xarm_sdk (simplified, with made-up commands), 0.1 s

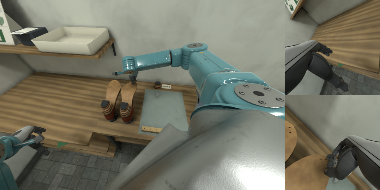R 525 -353 184, -1 -4 -100, 66 -75 2, 9, tips 17 28 106, 18 62 108, 6 44 68. L 482 183 187, 0 0 -100, -100 0 0, 96, tips 15 12 123, 21 -106 124, 4 -106 125. Base. Head -42 49. Camera 109 -53 627, 48 -44 -76, -67 -74 0
right.set_servo_cartesian([525.1, -352.9, 184.2, 178.7, 2.1, 41.5])
right.set_gripper_position(83)
right.move_thumb(17.2, 28.4, 106.2)
right.move_index(17.8, 62.0, 108.1)
right.move_middle(6.4, 43.6, 68.2)
left.set_servo_cartesian([482.1, 183.4, 186.7, -180.0, 0.0, -90.0])
left.set_gripper_position(850)
left.move_thumb(15.1, 12.0, 123.1)
left.move_index(21.2, -105.7, 124.2)
left.move_middle(4.1, -106.2, 125.3)
base.move(0.0, 0.0, 0.0)
head.move(-42.4, 49.2)

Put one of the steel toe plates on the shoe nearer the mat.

right.set_servo_cartesian([528.2, -343.5, 177.2, 178.6, 2.2, 41.0])
right.set_gripper_position(61)
right.move_thumb(17.1, 29.5, 105.5)
right.move_index(17.8, 59.0, 106.9)
right.move_middle(6.4, 43.7, 68.1)
left.set_servo_cartesian([482.3, 183.5, 186.6, -180.0, 0.0, -90.0])
base.move(0.1, 0.1, 0.0)
head.move(-42.2, 49.2)
